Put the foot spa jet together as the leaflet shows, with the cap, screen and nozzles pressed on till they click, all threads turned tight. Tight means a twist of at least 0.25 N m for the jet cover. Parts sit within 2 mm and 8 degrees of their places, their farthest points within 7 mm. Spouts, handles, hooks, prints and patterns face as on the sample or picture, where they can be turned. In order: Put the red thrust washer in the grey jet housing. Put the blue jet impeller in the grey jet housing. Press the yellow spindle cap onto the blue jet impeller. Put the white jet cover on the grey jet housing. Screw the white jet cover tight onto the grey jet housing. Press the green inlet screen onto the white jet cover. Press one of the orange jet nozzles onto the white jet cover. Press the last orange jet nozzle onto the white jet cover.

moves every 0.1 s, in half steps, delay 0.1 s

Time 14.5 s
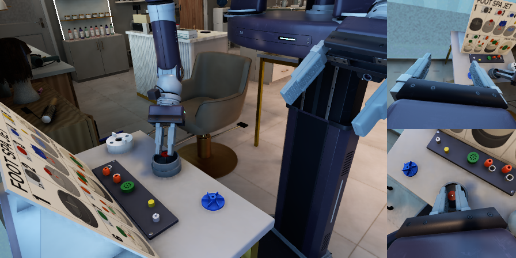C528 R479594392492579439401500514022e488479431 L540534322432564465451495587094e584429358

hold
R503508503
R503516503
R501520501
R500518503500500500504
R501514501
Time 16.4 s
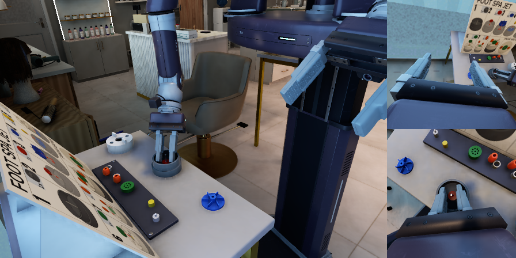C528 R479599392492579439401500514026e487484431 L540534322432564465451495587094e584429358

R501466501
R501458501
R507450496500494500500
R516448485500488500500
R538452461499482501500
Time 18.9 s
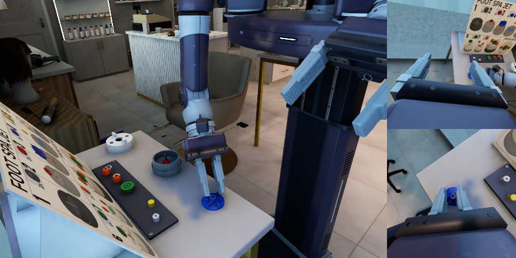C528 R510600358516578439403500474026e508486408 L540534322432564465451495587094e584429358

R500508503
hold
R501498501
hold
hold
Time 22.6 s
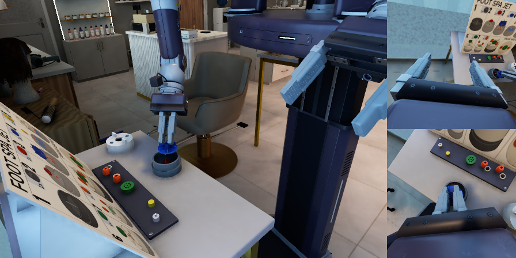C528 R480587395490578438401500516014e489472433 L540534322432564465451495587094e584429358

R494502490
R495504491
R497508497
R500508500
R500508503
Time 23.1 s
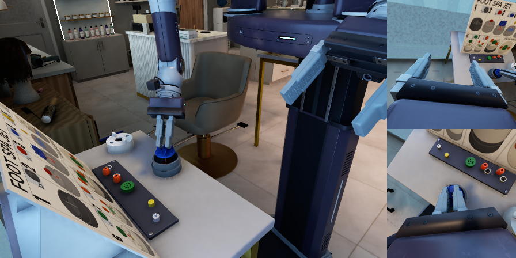C528 R479588393490578438401500516014e488474432 L540534322432564465451495587094e584429358

R503508503
R503506503
R501506501
hold
hold
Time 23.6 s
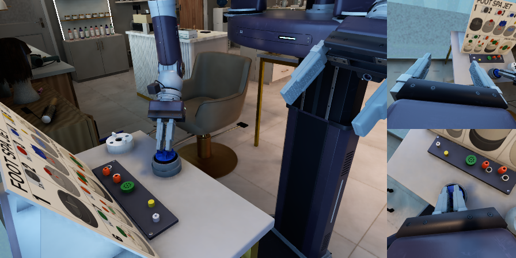C528 R479591393490578438401500516014e488476432 L540534322432564465451495587094e584429358

hold
R501506501
R501514501
R501518501
R500516503
R501512504
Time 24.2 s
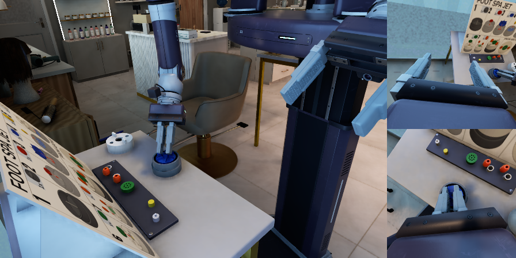C528 R478593393490578438401500516014e488479431 L540534322432564465451495587094e584429358

R501508501
R501506501
hold
hold
hold
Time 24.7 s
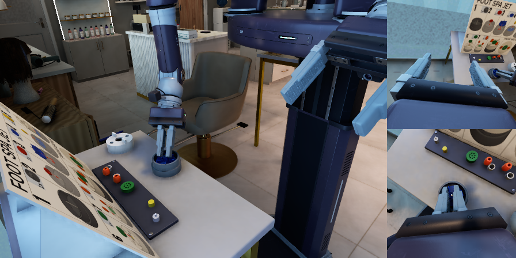C528 R478595393490577437401500516014e487481431 L540534322432564465451495587094e584429358

R503500503500500500513
R503498503
R501496501
hold
hold
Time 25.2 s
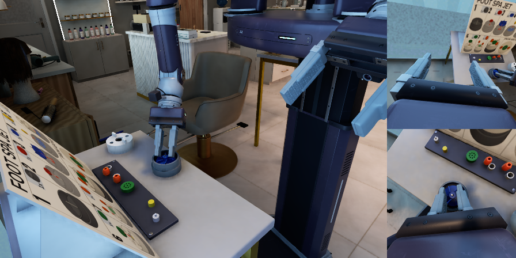C528 R478595393490577438401500516027e488481432 L540534322432564465451495587094e584429358

hold
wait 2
R501482501
R501466499500498500500
R500464482500496500500
R498476462500494500500
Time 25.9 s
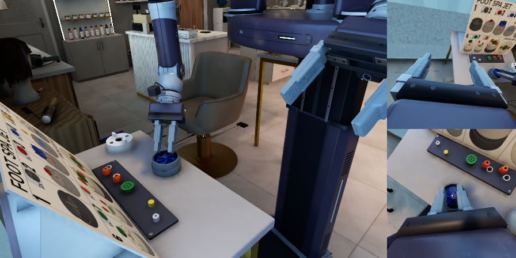C528 R478591392490577438401500515027e488477432 L540534322432564465451495587094e584429358

R494492436500492500500
R491502414499490499500
R492510406497488500500
R491516409497488500500
R492518419499488501500
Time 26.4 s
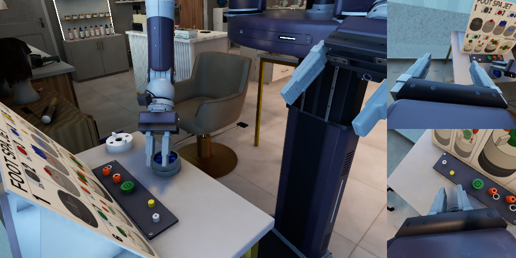C528 R476591372496577437400500507027e491478422 L540534322432564465451495587094e584429358

R493518432499490501500
R495514449499492501500
R496510466
R497504481
R499502493499498499500
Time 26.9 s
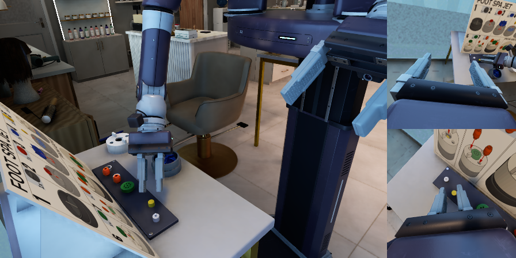C528 R475595357500577436400500500027e492486414 L540534322432564465451495587094e584429358

hold
hold
hold
R499500499
R498506494
R498514494
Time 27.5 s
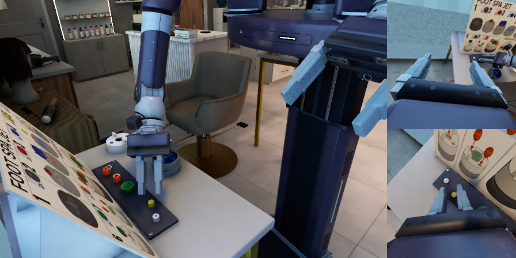C528 R474596356501577436400500499027e492488414 L540534322432564465451495587094e584429358

R500520497
R499520499
R501518501
R500510503
R501504501
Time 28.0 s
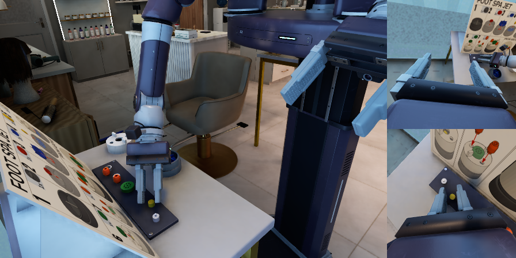C528 R474601355501577436400500499027e492493413 L540534322432564465451495587094e584429358

hold
hold
hold
R501500504500502500473
hold
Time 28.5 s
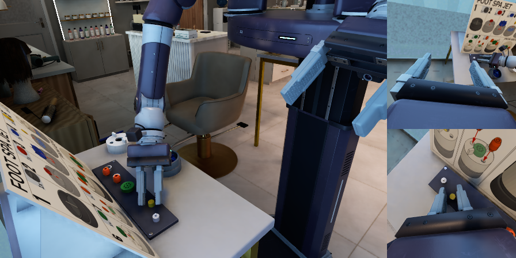C528 R474602355501577436400500499024e492494413 L540534322432564465451495587094e584429358

hold
R501498501
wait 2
R500492503
R501484504
R505464514499502501500
R514448531500504500500
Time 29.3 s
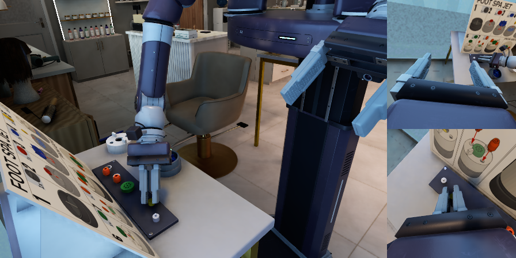C528 R474600355500577436400500500013e492492413 L540534322432564465451495587094e584429358

R526442563500508500500
R538446592500510500500
R539460610500512500500
R537476617500512500500
R523492611500510500500
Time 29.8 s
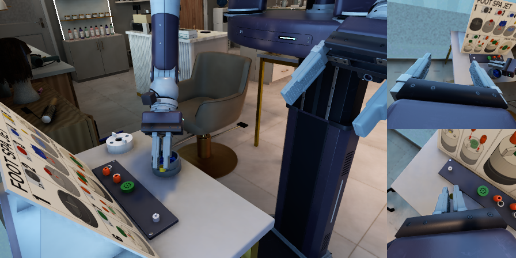C528 R481587372495576436400499507013e495475421 L540534322432564465451495587094e584429358

R507502598501508499500
R490508570501506499500
R483512547500506500500
R483510526500504500500
R489504512
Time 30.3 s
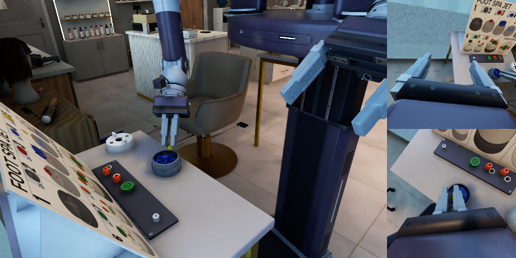C528 R482588394491576436401500514013e490474433 L540534322432564465451495587094e584429358

hold
hold
hold
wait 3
R499500496
R494500490
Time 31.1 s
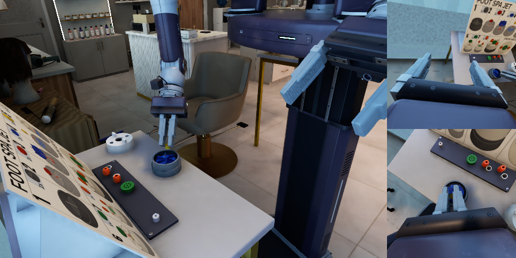C528 R480588395490577436401500515013e489475434 L540534322432564465451495587094e584429358

R492502488
R496504490
R498508494e492510491 Le501500501
R499510499
R501508501
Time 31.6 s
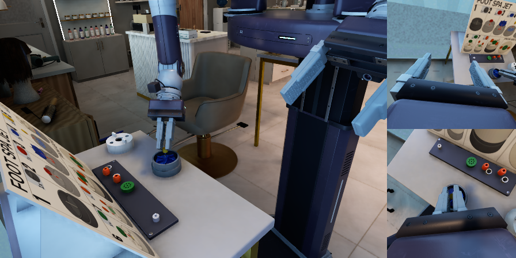C528 R478590392490577436401500515013e488476432 L540534322432564465451495587094e584429358

R501506501
R503508503
R503508503
hold
R501500501
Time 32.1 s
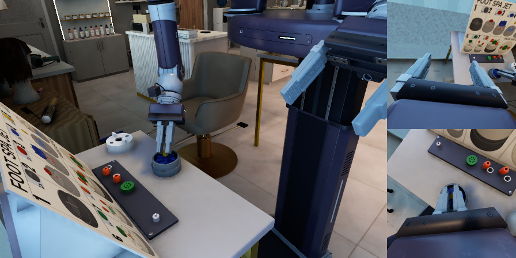C528 R479592392490577436401500515013e488479432 L540534322432564465451495587094e584429358

hold
hold
R501502501
R501508501
R501512501
R501516501
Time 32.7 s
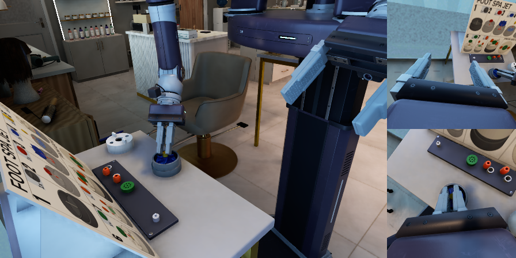C528 R478593392490576436401500515013e488479432 L540534322432564465451495587094e584429358

R501522501
R501526501
hold
R501522501
R501510501
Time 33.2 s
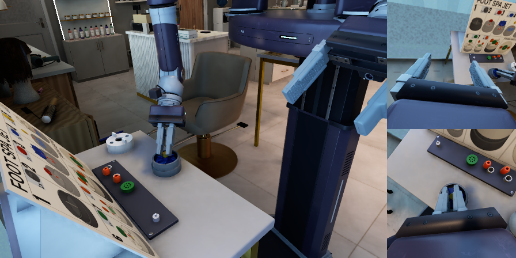C528 R478593392490575435401499515013e487481432 L541534322432564465451495587094e584429358

R501502501
R501500501
R501498501
R501496501
hold
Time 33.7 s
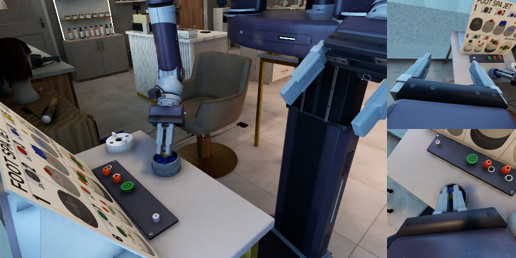C528 R478593392490577436401500515013e488480432 L540534322432564465451495587094e584429358

hold
hold
R501498501500500500510
hold
hold
hold
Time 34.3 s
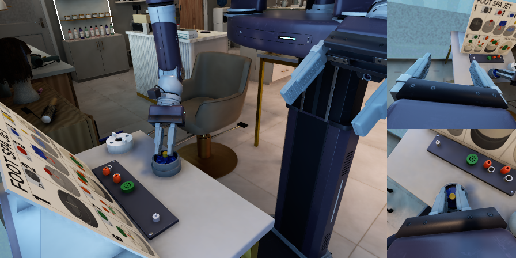C528 R478593392490577437401500515023e488480432 L540534322432564465451495587094e584429358

hold
hold
R503482503500500500540
R501468504501498501540
R492470509511484512540
R482478519523464523540
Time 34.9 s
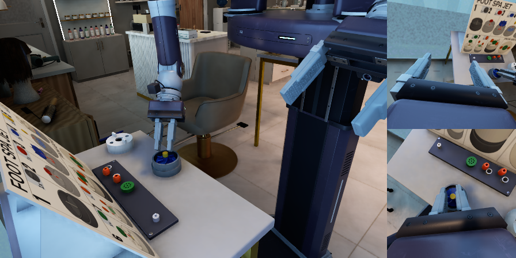C528 R478589392491577437401499513023e488476432 L540534322432564465451495587094e584429358

R470486529532442530540
R459490539539426535540
R453494544540416534531
R450498547538410531500
R450500547534408526500
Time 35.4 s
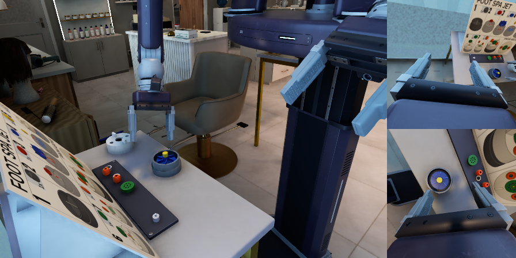C528 R469586401498592460416477450094e486467434 L540534322432564465451495587094e584429358

R452502548530408522500
R453504547524408519500
R453506547520406514500
R455506548518404514500
R455508548513406515500
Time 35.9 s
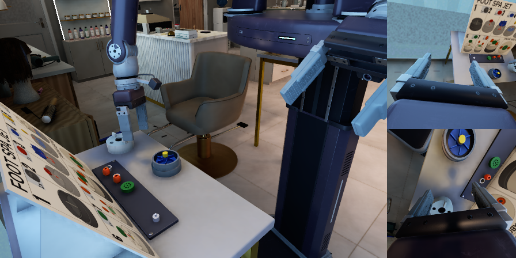C528 R455587412506598483488484402094e475465433 L540534322432564465451495587094e584429358

R453508547510406515500
R455510545509406513500
R456510544509408513500
R459512541509414510500
R465510533508430509500
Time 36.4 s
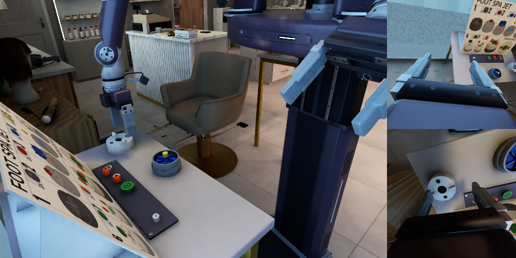C528 R443590423502600495568495427094e471469438 L540534322432564465451495587094e584429358

R474510525507446505500
R486506518505466503500
R495502510503484503500
R498500504501494501500
R501500501
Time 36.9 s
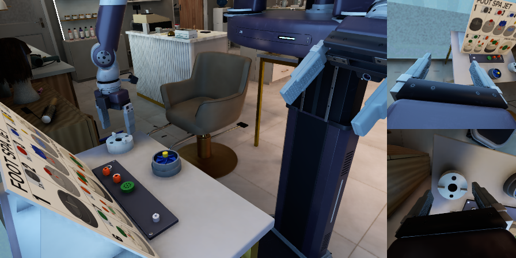C528 R438592428500600500589500455094e469472440 L540534322432564465451495587094e584429358

hold
hold
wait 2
R502506496
R501516492
R501528492
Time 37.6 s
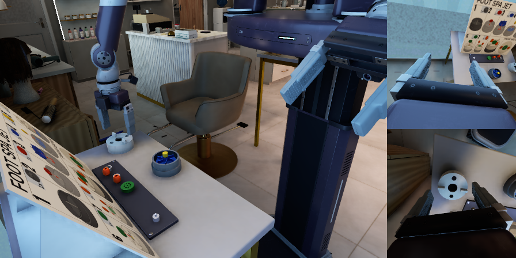C528 R438592428500600500589500455094e469473440 L540534322432564465451495587094e584429358

R499538496
R500538500
R501532501
R501520501
R503508500
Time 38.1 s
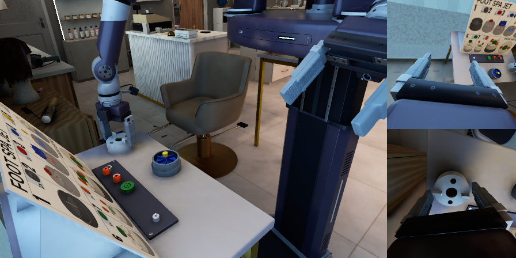C528 R437601426500600500589500455094e468482439 L540534322432564465451495587094e584429358

hold
R501500501
hold
R501498501
R501498501500500500476
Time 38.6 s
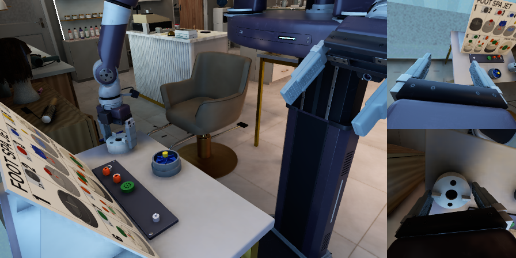C528 R438603426500600500589500455094e468484439 L540534322432564465451495587094e584429358

hold
hold
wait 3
R501490501
R503480500500496500500
R500464497500480500500
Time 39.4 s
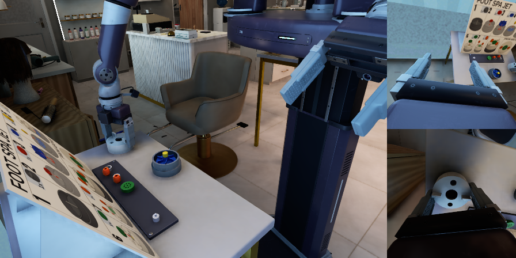C528 R438602426500600500589500455083e468483439 L540534322432564465451495587094e584429358

R498450494500458500500
R497430487500434500500
R503416479500418500500
R512410468500410500500
R521416457500408497500
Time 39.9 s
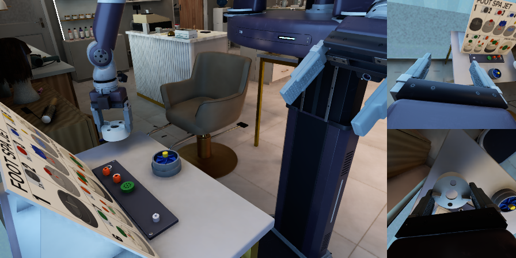C528 R437588423499600500600501499083e471470438 L540534322432564465451495587094e584429358

R533426447500408497500
R545440439500408500500
R558460436500408500500
R565480435499408499500
R569500436499406499500
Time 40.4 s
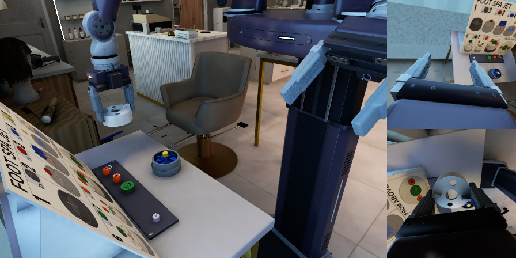C528 R446571409499600500568500574083e480455430 L540534322432564465451495587094e584429358

R572518442499408499500
R573534449500410500500
R569544458500412500500
R560550471499418499500
R551550482499428499500
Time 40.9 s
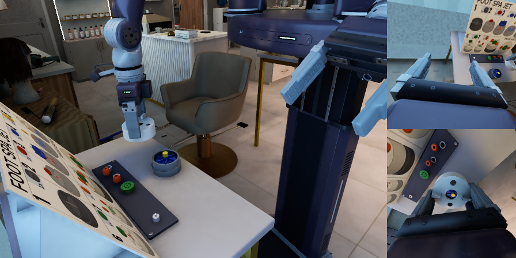C528 R464576394499600501490499600083e489457417 L540534322432564465451495587094e584429358

R537542491497446500500
R524532497497462500500
R513518502499478499500
R507508502500490500500
hold
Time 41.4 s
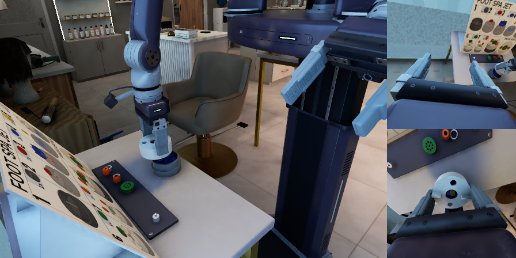C528 R473586391500600500447500585083e492464412 L540534322432564465451495587094e584429358

hold
hold
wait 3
R507498507
R513500512
R519500513
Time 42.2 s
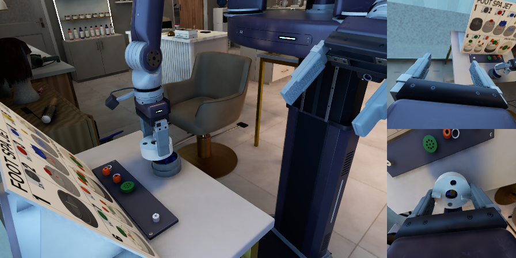C528 R474586392500600500447500585083e492464412 L540534322432564465451495587094e584429358

R520502514
R516506512
R511512509
R507518505
R503522503
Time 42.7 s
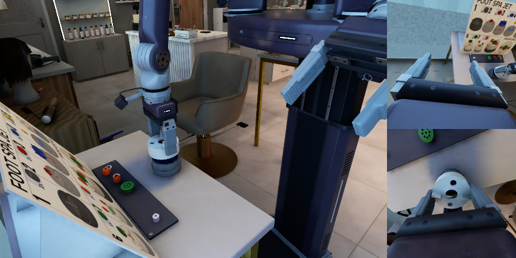C528 R478588394500600500447500585083e493464412 L540534322432564465451495587094e584429358

R500520503
R501518504
R501514501
R501510501
R501506501
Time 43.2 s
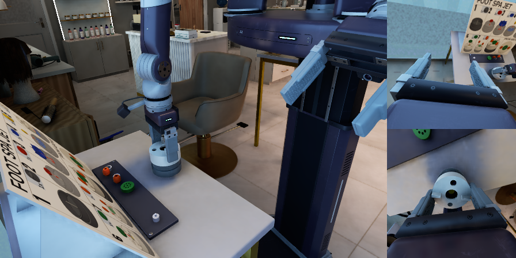C528 R478594395500600500447500585083e492469411 L540534322432564465451495587094e584429358

R501504501
R500506503
hold
hold
hold
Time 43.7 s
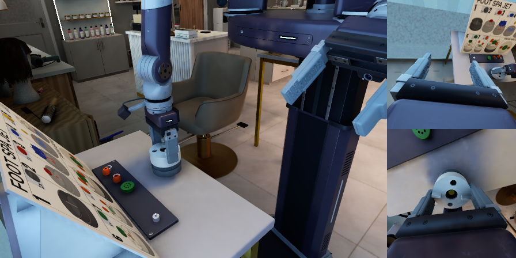C528 R478594394500600500447500585083e492470411 L540534322432564465451495587094e584429358

R500506503500526500500
R501508501500556500500
R501508501500584500500
R501508501500602500500
R501508501500610500500
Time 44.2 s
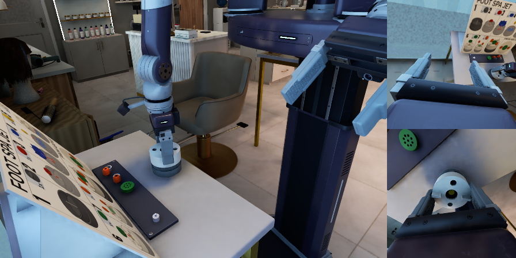C528 R478594395500600500480500598083e492470411 L540534322432564465451495587094e584429358

R501508501500612500500
R500508500500612500500
R500508500500612500500
R500508500500612500500
R501508501500612500500
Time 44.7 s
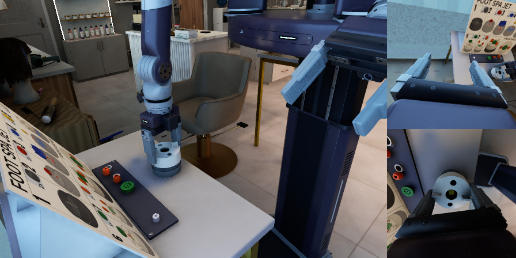C528 R478595395500600500572500569083e492470411 L540534322432564465451495587094e584429358

R501508501500612500500
R500508500500612500500
R499508501500612500500
R499508501500612500500
R500508503500612500500
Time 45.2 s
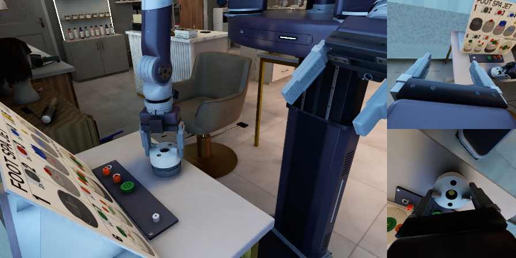C528 R478595394500600500597500476083e492471411 L540534322432564465451495587094e584429358

R500508503500612500500
R500508503500612500500
R500508503500614500500
R500508503500612500500
R500508503500610500500
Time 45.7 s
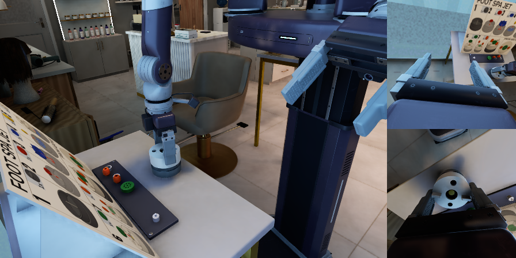C528 R478595394500600500530500404083e492471411 L540534322432564465451495587094e584429358

R498508504500612500500
R498508504500612500500
R498508504500614500500
R501508504500612500500
R501508504500612500500
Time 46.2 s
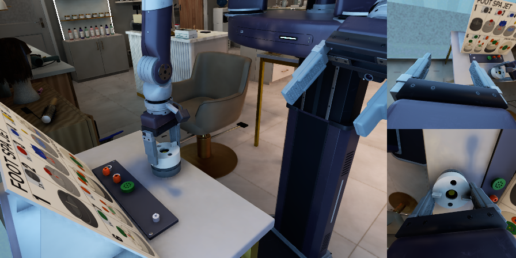C528 R478595394500600500434500424083e492471411 L540534322432564465451495587094e584429358

R501508504500612500500
R501508504500612500500
R501508504500610500500
R501504504500594500500
R501500504500574500500
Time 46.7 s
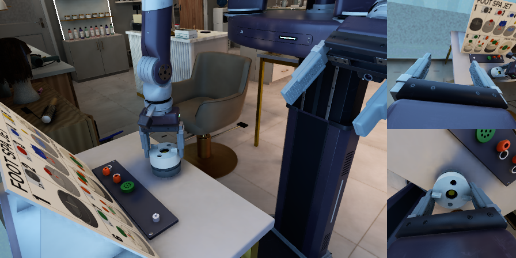C528 R478595394500600500401500515083e492471411 L540534322432564465451495587094e584429358

R501500504500542500500
R501500504500516500500
hold
hold
R501494504500482500500
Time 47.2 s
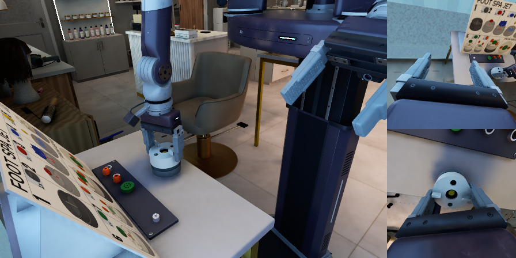C528 R478595394500600500412500548083e493471411 L540534322432564465451495587094e584429358

R501488504499462499500 L498498504
R500478503492442497500 L488500516500508500500e492498494
R501472504486428496500 L475504532499518499500e485500486
R500470506480422499500 L459512547497530497500e473504478
R498472507477422499500e500490527 L447520558497540497500e467514481
